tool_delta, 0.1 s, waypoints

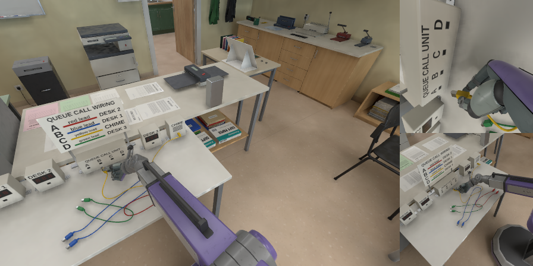R -472 753 565, -100 3 -7, 0 94 34, 0, tips 16 42 121, 16 64 123, 7 33 70, -8 29 64, -17 31 57. Base. Camera 828, 0 66 75, 100 0 0

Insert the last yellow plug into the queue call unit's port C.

R521515487498512515501t502519491i503482495m500500499r500500499l501500501 B500500500
